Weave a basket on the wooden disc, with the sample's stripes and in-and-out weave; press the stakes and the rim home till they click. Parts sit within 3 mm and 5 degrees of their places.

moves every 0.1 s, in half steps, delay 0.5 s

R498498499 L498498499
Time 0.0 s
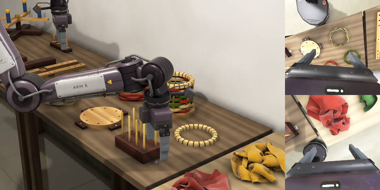C522 R507654531500600500529500404110e420617541 L414636711500600500471500596110e354526729

hold
L496498502
L494498505501502498500
L492498509501504498500
L490496510501506498500
L488496514501508498500e491496499
L487496515501510498500
L484496516500510500500
L483498517500512500500
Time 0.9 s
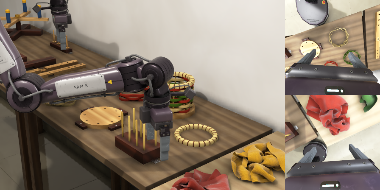C522 R507654531500600500529500404110e420617541 L414636712500600500473500596110e353527729

L482498519501516498500
L480500515499516497500
L479502512499518497500
L480504508499522497500e476514500
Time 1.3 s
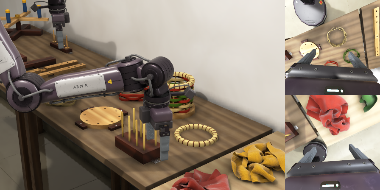C522 R507654531500600500529500404110e420617541 L411636715501600500480500598110e348527730

L482506505498524496500e474522502
L483510500495526497500e473528503
L485512494495530497500e476532503
L488516486495532497500e478536504
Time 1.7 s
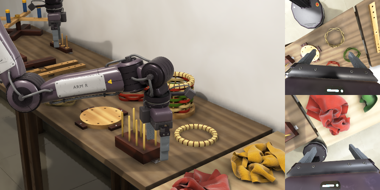C522 R507654531500600500529500404110e420617541 L408636719503600500493501600110e342529730

L492516480495534494500e481542504
L497516476495538494500e487544505
L502518470495542494500e491548506
L505518465495544494500e498552506
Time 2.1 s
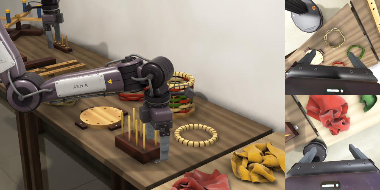C522 R507654531500600500529500404110e420617541 L405639720505600496513504599110e336534730

L509516460494548491500e504548505
L512516458495550489500e511542505
L515514454497552491500
L518512454497554491500
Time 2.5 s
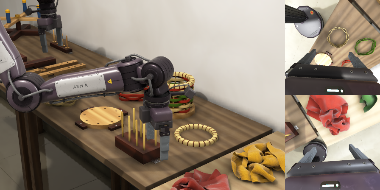C522 R507654531500600500529500404110e420617541 L405643715508599489542507591110e333542730

L519510455498554489500e527540507
L518508457500556490500e530532506
L519504459501558488500e537522506
L519502462502558490500e540518506
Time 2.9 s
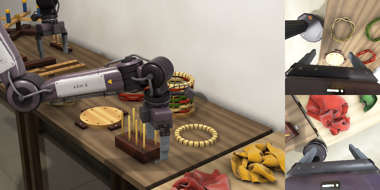C522 R507654531500600500529500404110e420617541 L408647706509598482573506568110e334551731

L518500467504558491500e543514505
L515500471507556490500e541506504
L513498478507554490500e539500503
L510496482507554493500e542496502
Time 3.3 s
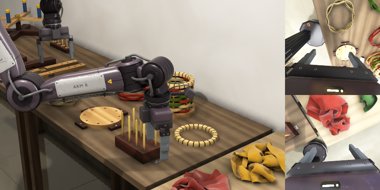C522 R507654531500600500529500404110e420617541 L412649696508597478595499530110e340557732

L510496490509552494500e543494501
L509496494509548494500e539490500
L507496500511546495500e536484501
L507494505512542496500
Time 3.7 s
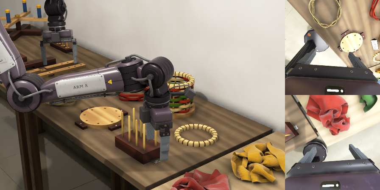C522 R507654531500600500529500404110e420617541 L416649690505598479599492487110e348558733

L505492506512538496500e530486499
L503492507509536497500e528480498
L503492509508532498500e526480498
L502494511510528500500e526484498
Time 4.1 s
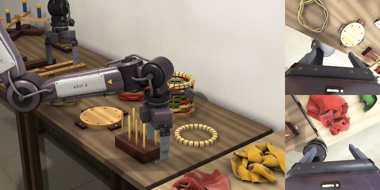C522 R507655531500600500529500404110e420617541 L419649689502599485586490450110e356556733

Re503498502 L501494513510524500500e521484498
L501494513507520500500e517486497
L500494510504516501500e511488498
L498494506504512501500e511492498
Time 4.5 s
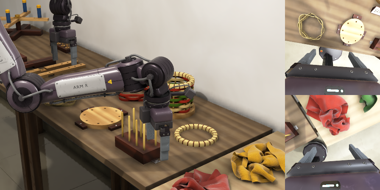C522 R507654531500600500529500404110e420617541 L420647691501600492568494427110e361552733

L498496503504508501500
L499498502
hold
L498498499
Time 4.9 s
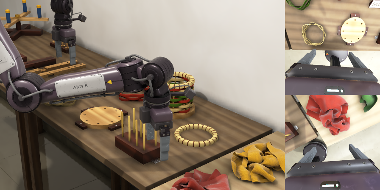C522 R507655531500600500529500404110e420617541 L421646694500600498555498417110e364549733

hold
hold
hold
hold
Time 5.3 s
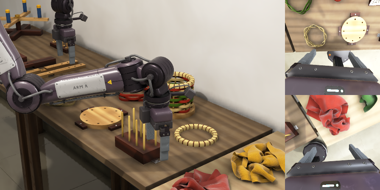C522 R507654531500600500529500404110e420617541 L421646694500600500552500415110e364549732

L497498498
hold
L496498499
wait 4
R503494499497496498500
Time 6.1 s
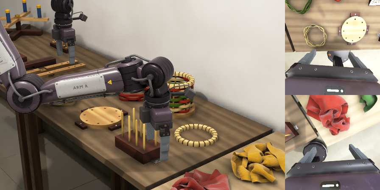C522 R507654531500600500529500404110e420617541 L420646694500600500552500415110e364549733

R511488498492490494500
R518482498489484492500
R526474501485476490500
R535466505480470486500
R541460511475464483500
R545456519472458481500
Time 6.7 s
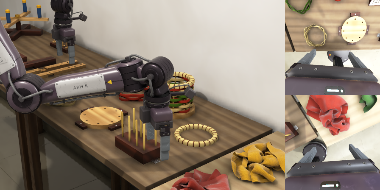C522 R508654531501600498531498405110e420617540 L420645694500600500552500415110e364549733

R547452530469452481500
R548450543468444480500
R544450560466438479500
R537456577463432479500
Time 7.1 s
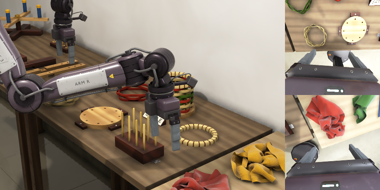C522 R515648532512598486548482414110e421616537 L420645694500600500552500415110e364549733

R526466596461426483500e509480470
R508480611460420487500e510478468
R483500622462414491500e508480467
R457526628462410498500e507480466
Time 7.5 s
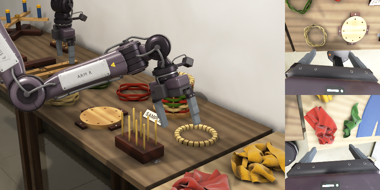C522 R526637540535589472572455447110e423614532 L420646694500600500552500415110e364549733

R428548625462408505500e507478466
R413552598465418508500e513468460
R421534547473444503500e526450455
R440512502484470501500e536436455
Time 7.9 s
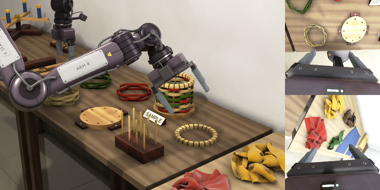C522 R530631563561575475579439510110e424609524 L420646694500600500552500415110e364548733

R454496502503488502500e539436469
R460486536525500505500e539446486
R459484559538504509500e537450499
R452486559539506515500e535452502
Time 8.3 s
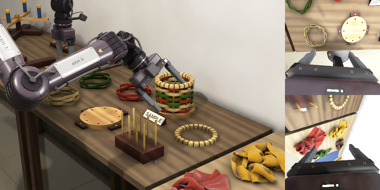C522 R514641588569573497554452570110e428601514 L420646694500600500552500415110e364548733

R445492547537510521500e533452498
R442498531533514526500e528452498
R439504514529516528500e521450498
R438508498523520530500e519450494
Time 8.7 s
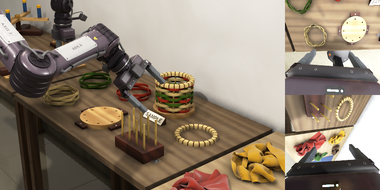C522 R504640593567574508549448570110e436588510 L420645694500600500552500415110e364548732

R437512485519524533500e515450496
R439514475513528534500e513452495
R442514467509532533500e511456495
R443514460506534533500e506458495
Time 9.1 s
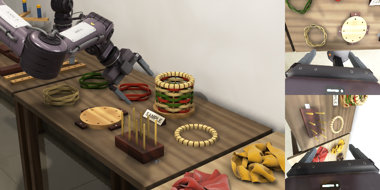C522 R492639602556579524563441550110e441577509 L420646694500600500552500415110e364548733

R443512456504534532500e502458490
R447510451501536530500e501462496
R451508449496538527500e503464495
R452506450495538525500e502468497
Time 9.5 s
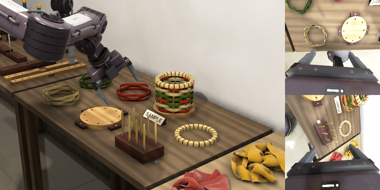C522 R478642598540588525584454529110e444566507 L420646694500600500552500415110e364548732

R455504449494536523500e498472492
R458502451494534520500e497476491
R462500457495532518500e495478494
R464498460494530515500e498478496
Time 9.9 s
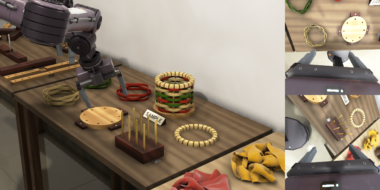C522 R466645588525595518597475503110e444557505 L420646694500600500552500415110e364548732

R469498464493526514500e498482499
R475498470494522513500e498486499
R478498475494518508500e498488499
R481498482495514507500e500490500
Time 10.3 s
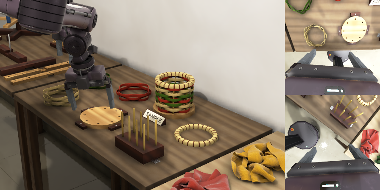C522 R457646578512599508597490476110e442552502 L420645694500600500552500415110e364548732

R488498486497510505500e500496500 L498498499
R491498492499506502500e501498503
hold
R498498499500500500500
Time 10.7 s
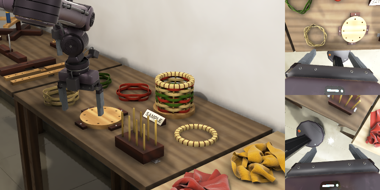C522 R451646570503600502591499458110e441548501 L420645694500600500552500415110e364548732

hold
hold
hold
hold
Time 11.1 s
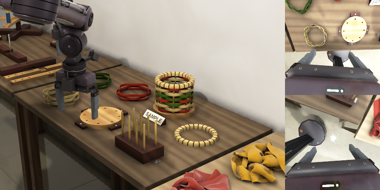C522 R449646568500600500588500452110e440547501 L420646694499600500552500415110e364548732

hold
R496498499
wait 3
B505500506
B513501517
B523502531
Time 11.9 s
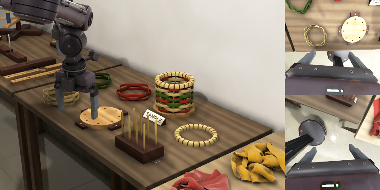C522 R448645568500600500588500452110e441547501 L420645694500600500552500415110e364548732

B532504542
B539505550
B543505555
B544505557
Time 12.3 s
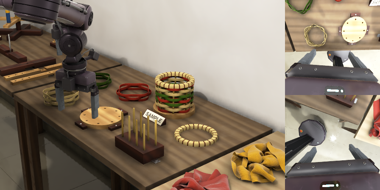C522 R451645570500600500589500454110e445547504 L420645696500600500554500416110e364548734

B543505556
B540505552
B534504545
B527503535
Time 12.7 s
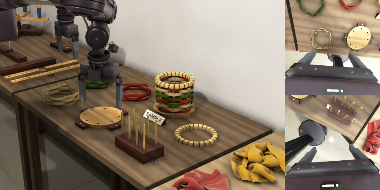C522 R470646593500600500595500468110e473547526 L421646713499600500566500425110e359548741

B518502523
B508501511
hold
hold
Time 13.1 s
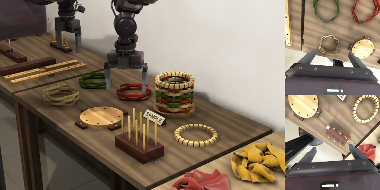C522 R486646620500600500599500484110e500547553 L418646730500600500577500437110e352548748

hold
hold
hold
hold
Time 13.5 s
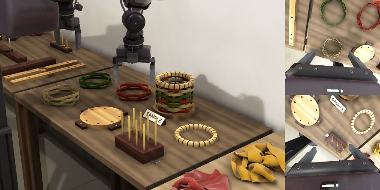C522 R489645628500600500599500488110e506547562 L416646735500600500580500440110e349548749

hold
hold
hold
E499500
